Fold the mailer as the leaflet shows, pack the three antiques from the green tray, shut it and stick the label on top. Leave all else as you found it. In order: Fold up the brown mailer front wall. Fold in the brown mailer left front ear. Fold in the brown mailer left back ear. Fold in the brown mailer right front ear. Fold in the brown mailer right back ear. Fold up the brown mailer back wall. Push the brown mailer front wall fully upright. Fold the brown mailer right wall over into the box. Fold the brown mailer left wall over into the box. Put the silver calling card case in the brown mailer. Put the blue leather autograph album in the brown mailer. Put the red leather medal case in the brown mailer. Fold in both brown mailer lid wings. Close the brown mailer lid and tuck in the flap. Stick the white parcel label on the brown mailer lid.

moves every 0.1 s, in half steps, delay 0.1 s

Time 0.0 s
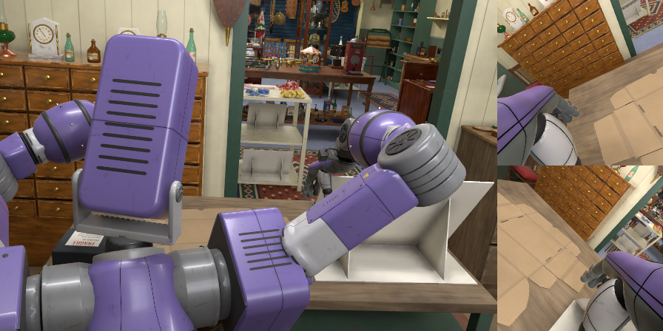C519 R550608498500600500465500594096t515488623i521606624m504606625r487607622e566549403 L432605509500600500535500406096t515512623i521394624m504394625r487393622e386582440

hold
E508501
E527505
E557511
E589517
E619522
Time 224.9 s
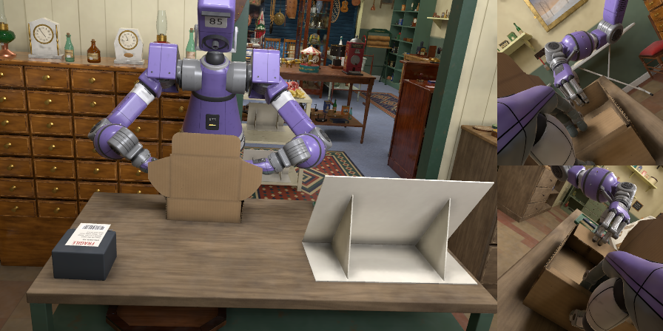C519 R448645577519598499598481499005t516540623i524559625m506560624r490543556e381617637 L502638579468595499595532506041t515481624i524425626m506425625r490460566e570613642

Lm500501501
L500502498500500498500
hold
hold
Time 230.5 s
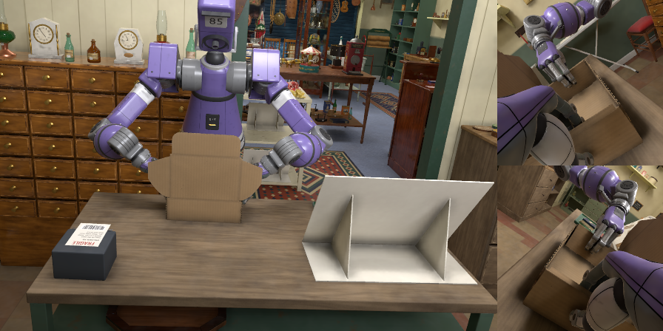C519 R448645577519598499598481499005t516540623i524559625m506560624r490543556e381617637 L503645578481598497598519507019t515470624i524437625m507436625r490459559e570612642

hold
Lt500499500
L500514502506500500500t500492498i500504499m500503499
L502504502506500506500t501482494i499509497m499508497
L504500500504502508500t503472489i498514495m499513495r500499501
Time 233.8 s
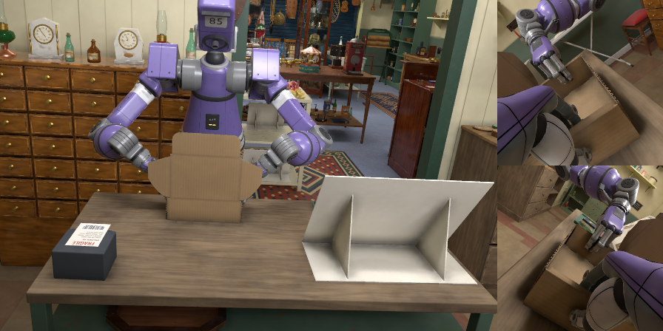C519 R448645577519598499598481499005t516540623i524559625m506560624r490544556e381617637 L504646579487599496599513506008t516465623i524442624m505442624r489457555e570611640

hold
hold
hold
L502528498508500502500
L502520498508500504500
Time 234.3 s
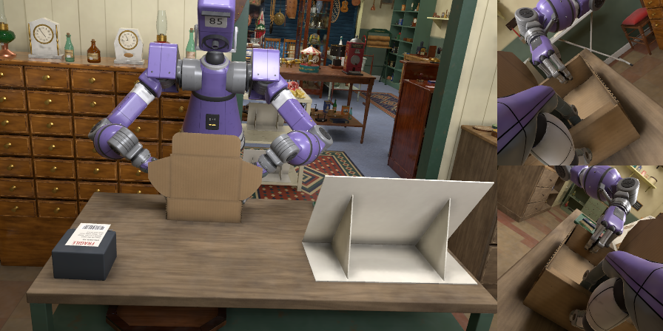C519 R448645577519598499598481499005t516540623i524559625m506560624r490544556e381617637 L504645579488599497599513506008t516465623i524443624m505442624r489457555e570611640

L502512498506498506500
L502506498506498506500
L502502498506498508500
L504502498503498512500
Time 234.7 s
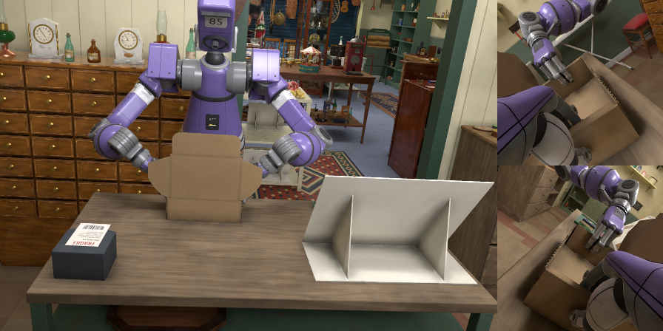C519 R448645577519598499598481499005t516540623i524559625m506560624r490543556e381617637 L504645579484599498599516506008t515465623i524442624m505442624r489456556e570612641

L506500498501498514500
L506500500501498512500
L506500498502498508500
L504500498
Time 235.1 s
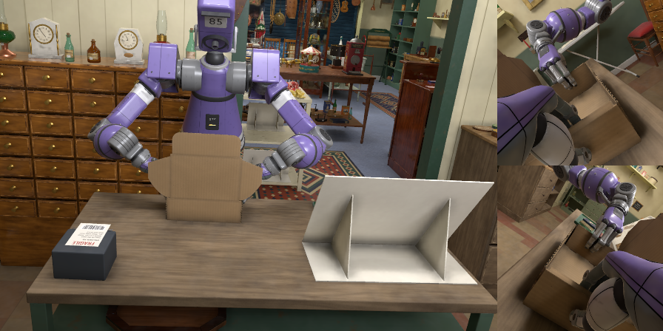C519 R448645577519598499598481499005t516540623i524559625m506560624r490543556e381617637 L504645579477597498597523506008t515465623i524442624m505441624r489456557e570613643

hold
hold
hold
Li497512495m499512494
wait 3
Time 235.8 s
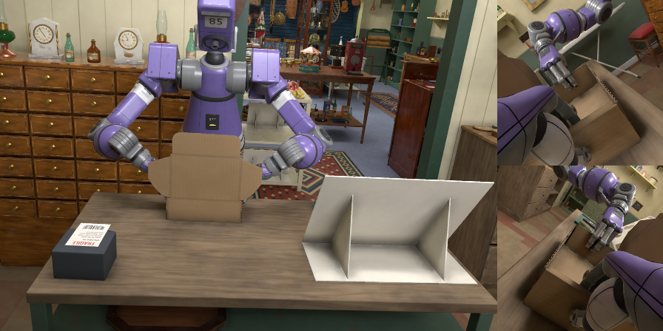C519 R448645577519598499598481499005t516540623i524559625m506560624r490543556e381617637 L504645579477597498597523506008t515465623i522442624m503441624r489456557e570613643

hold
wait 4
L502506498
L502514498
L502520498
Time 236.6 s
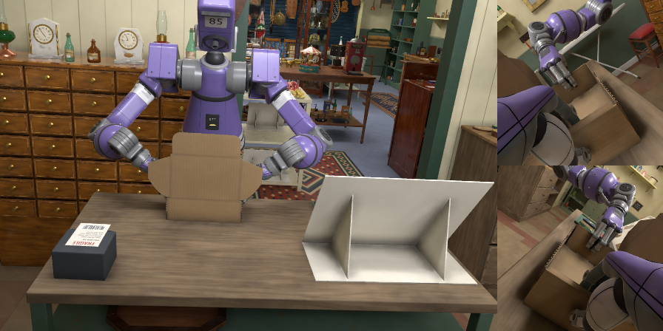C519 R448645577519598499598481499005t516540623i524559625m506560624r490543556e381617637 L504645579476597497597524506008t515465623i522442624m503442624r489456556e570613643

L502524498
L502526498504498496500
L500528498507498490500
L500530498507498488500
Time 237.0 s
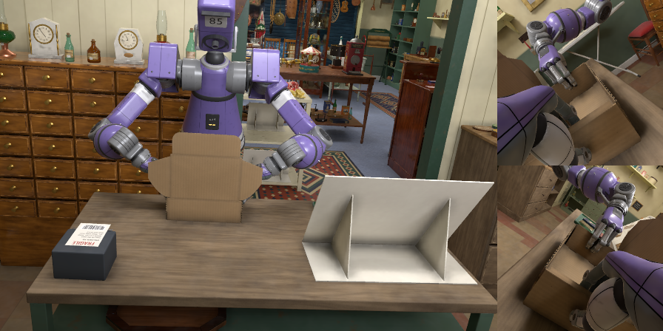C519 R448645577519598499598481499005t516540623i524559625m506560624r490544556e381617637 L504645579479598497598521506007t515465623i522443624m503443624r489456556e570613643

L500532500507498486500
L500532500507498486500
L500532500507498488500
L500532500
